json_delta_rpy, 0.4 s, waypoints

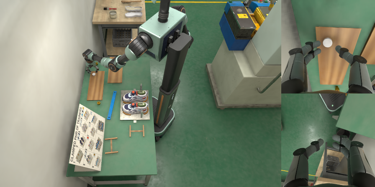R 273 -276 1020, 0 -1 -100, 50 87 -1, 22, tips 0 -20 146, 12 19 146, -12 19 146. L 564 306 916, 0 0 -100, -77 -64 0, 38, tips 0 28 145, 12 -27 146, -12 -27 147. Base. Camera -488 947 2323, 32 -44 -84, -79 -62 2

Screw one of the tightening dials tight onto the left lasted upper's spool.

{"right": {"position": {"x": 0.1, "y": 0.1, "z": 0.0}, "thumb": {"thumb_x": 0.0, "thumb_y": -0.1, "thumb_z": 0.0}, "index": {"index_x": 0.0, "index_y": 0.4, "index_z": 0.1}, "middle": {"middle_x": 0.0, "middle_y": 0.5, "middle_z": 0.0}}, "left": {"position": {"x": 0.5, "y": 0.8, "z": -31.9}, "rotation": {"roll": 0.0, "pitch": -0.2, "yaw": 0.0}, "grip": 0.31, "thumb": {"thumb_x": 0.0, "thumb_y": 0.4, "thumb_z": -0.1}, "index": {"index_x": 0.0, "index_y": -0.1, "index_z": -0.1}, "middle": {"middle_x": 0.0, "middle_y": -0.6, "middle_z": -0.1}}}
